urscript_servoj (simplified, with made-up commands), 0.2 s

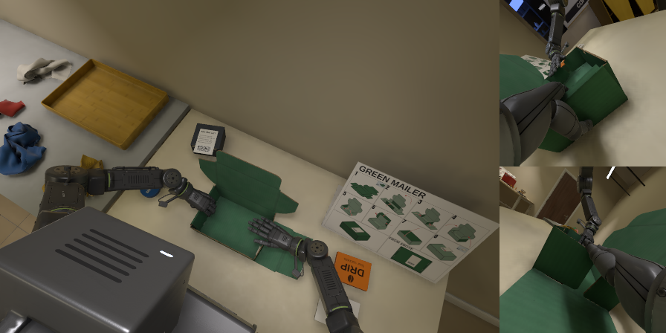R joints 20 33 -57 72 125 -50 -103, 370 -54 24, -7 53 -85, 8 85 52, 26, tips 48 87 62, 23 121 81, 4 129 86, -15 122 82, -34 103 72. L joints 29 55 -74 90 114 -37 -91, 356 187 25, 1 -16 -99, -4 99 -16, 14, tips 12 -27 102, 17 -54 105, 3 -54 104, -10 -55 101, -23 -54 91. Torso joints 849. Base. Camera 141 -112 1036, 41 22 -89, 48 -88 1
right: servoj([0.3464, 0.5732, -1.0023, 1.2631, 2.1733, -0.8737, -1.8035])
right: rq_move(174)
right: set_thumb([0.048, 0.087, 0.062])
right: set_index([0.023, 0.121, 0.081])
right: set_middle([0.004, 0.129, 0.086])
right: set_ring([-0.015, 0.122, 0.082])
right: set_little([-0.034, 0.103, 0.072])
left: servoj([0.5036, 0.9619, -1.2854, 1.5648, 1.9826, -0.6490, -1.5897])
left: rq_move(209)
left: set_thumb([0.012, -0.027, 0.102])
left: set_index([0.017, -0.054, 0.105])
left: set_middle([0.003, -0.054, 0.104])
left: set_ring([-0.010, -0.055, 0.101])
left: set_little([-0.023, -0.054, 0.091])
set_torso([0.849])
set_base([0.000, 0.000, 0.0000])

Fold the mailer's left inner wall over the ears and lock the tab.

right: servoj([0.3487, 0.5706, -1.0027, 1.2602, 2.1725, -0.8738, -1.8027])
right: rq_move(173)
right: set_thumb([0.048, 0.087, 0.063])
right: set_index([0.022, 0.120, 0.082])
right: set_ring([-0.015, 0.121, 0.082])
left: servoj([0.4830, 0.9283, -1.2765, 1.5024, 2.0036, -0.6572, -1.6362])
left: rq_move(253)
left: set_thumb([0.017, -0.054, 0.090])
left: set_index([0.017, -0.034, 0.097])
left: set_middle([0.004, -0.045, 0.101])
left: set_ring([-0.010, -0.053, 0.101])
left: set_little([-0.023, -0.052, 0.091])
set_torso([0.848])
set_base([0.000, 0.000, -0.0001])
